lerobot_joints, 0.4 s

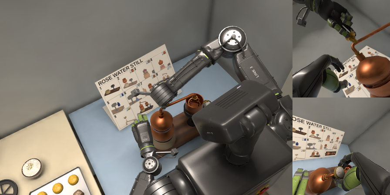R joints 113 6 -105 107 83 -100 137, 420 -10 327, 0 -2 -100, 77 -64 1, 35, tips 15 21 124, 24 72 125, 6 71 125, -11 43 56, -22 41 51. L joints -1 37 -43 129 125 39 -105, 439 96 231, 80 -20 -57, -54 18 -82, 32, tips 15 -24 125, 23 -70 125, 6 -70 125, -10 -40 66, -21 -39 59. Torso joints 467. Base. Camera -156 312 1274, 54 -23 -81, -49 -87 -9
{"right_j1.pos": 113.0, "right_j2.pos": 6.2, "right_j3.pos": -104.9, "right_j4.pos": 107.3, "right_j5.pos": 83.4, "right_j6.pos": -100.2, "right_j7.pos": 136.5, "right_grip.pos": 37, "right_thumb_x.pos": 14.6, "right_thumb_y.pos": 21.3, "right_thumb_z.pos": 124.3, "right_index_x.pos": 24.0, "right_index_y.pos": 71.6, "right_index_z.pos": 125.2, "right_middle_x.pos": 6.0, "right_middle_y.pos": 71.1, "right_middle_z.pos": 125.2, "right_ring_x.pos": -10.5, "right_ring_y.pos": 43.3, "right_ring_z.pos": 55.7, "right_little_x.pos": -22.0, "right_little_y.pos": 41.4, "right_little_z.pos": 51.0, "left_j1.pos": -0.8, "left_j2.pos": 36.6, "left_j3.pos": -42.5, "left_j4.pos": 128.6, "left_j5.pos": 124.8, "left_j6.pos": 39.2, "left_j7.pos": -105.4, "left_grip.pos": 33, "left_thumb_x.pos": 14.7, "left_thumb_y.pos": -23.5, "left_thumb_z.pos": 124.7, "left_index_x.pos": 23.2, "left_index_y.pos": -70.0, "left_index_z.pos": 125.1, "left_middle_x.pos": 5.8, "left_middle_y.pos": -70.1, "left_middle_z.pos": 125.1, "left_ring_x.pos": -9.7, "left_ring_y.pos": -40.4, "left_ring_z.pos": 66.2, "left_little_x.pos": -21.1, "left_little_y.pos": -38.7, "left_little_z.pos": 59.5, "t1.pos": 467.2, "forward.pos": 0.0, "left.pos": 0.0, "turn_left.pos": 0.0}

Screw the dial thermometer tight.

{"right_j1.pos": 114.0, "right_j2.pos": 13.3, "right_j3.pos": -105.6, "right_j4.pos": 116.4, "right_j5.pos": 73.8, "right_j6.pos": -89.5, "right_j7.pos": 119.9, "right_grip.pos": 48, "right_thumb_x.pos": 14.6, "right_thumb_y.pos": 17.1, "right_thumb_z.pos": 124.4, "right_index_x.pos": 24.0, "right_index_y.pos": 77.6, "right_index_z.pos": 125.2, "right_middle_x.pos": 6.0, "right_middle_y.pos": 76.9, "right_middle_z.pos": 125.3, "right_ring_x.pos": -10.5, "right_ring_y.pos": 40.8, "right_ring_z.pos": 63.5, "right_little_x.pos": -21.1, "right_little_y.pos": 39.4, "right_little_z.pos": 57.5, "left_j1.pos": -0.8, "left_j2.pos": 36.5, "left_j3.pos": -42.6, "left_j4.pos": 128.6, "left_j5.pos": 124.7, "left_j6.pos": 39.3, "left_j7.pos": -105.5, "left_grip.pos": 33, "left_thumb_x.pos": 14.7, "left_thumb_y.pos": -22.9, "left_thumb_z.pos": 124.1, "left_index_x.pos": 23.2, "left_index_y.pos": -70.4, "left_index_z.pos": 125.2, "left_middle_x.pos": 5.8, "left_middle_y.pos": -70.1, "left_middle_z.pos": 125.0, "left_ring_x.pos": -9.7, "left_ring_y.pos": -40.2, "left_ring_z.pos": 65.4, "left_little_x.pos": -20.8, "left_little_y.pos": -38.6, "left_little_z.pos": 59.4, "t1.pos": 467.5, "forward.pos": 0.0, "left.pos": -0.1, "turn_left.pos": 0.0}
